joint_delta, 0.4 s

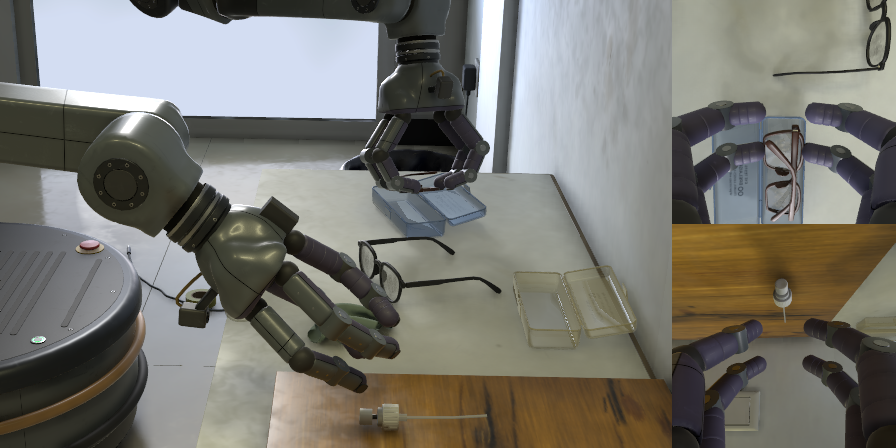R joints -22 51 16 97 57 -34 -95, 639 -648 106, 79 -3 -62, 3 100 0, 42, tips 22 -31 176, 22 30 176, -22 30 176, -22 -30 176. L joints 45 -8 -44 58 35 -80 59, 728 -136 64, 10 -31 -95, -95 -30 0, 34, tips 22 28 155, 22 -26 154, -22 -28 155, -22 28 155. Torso joints 342. Camera 617 -1554 585, -1 93 -37, 100 2 1

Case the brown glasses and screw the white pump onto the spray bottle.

R500500500500500500500501t500499500i500500500m500500500r500500500 L496501499496499507497499t500500500i500500500m500503499r500498499
